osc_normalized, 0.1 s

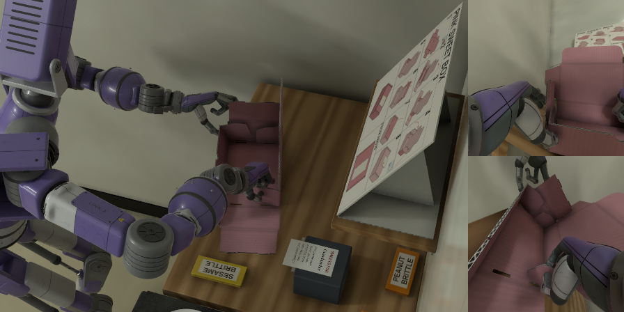R 599 -80 875, 41 -7 -91, 50 85 16, 0, tips 15 37 106, 19 50 109, 7 46 61, -10 43 56. L 534 153 911, 61 -52 -60, -78 -31 -54, 63, tips 14 -10 125, 23 -89 126, 6 -88 125, -10 -40 65. Base. Camera 418 -1266 2304, 6 68 -73, 99 -13 -4

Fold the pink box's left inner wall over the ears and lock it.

[0.000, 0.000, -0.025, 0.000, 0.000, 0.000, 1.00, 0.000, 0.000, 0.000, 0.000, 0.000, 0.000, 0.000, 0.000, 0.000, 0.000, 0.000, 0.000, 0.012, -0.013, 0.008, 0.014, -0.022, -0.046, 0.82, 0.003, -0.025, -0.014, -0.001, 0.030, -0.007, 0.000, 0.028, -0.005, 0.000, 0.000, -0.008, 0.000, 0.000, 0.000]
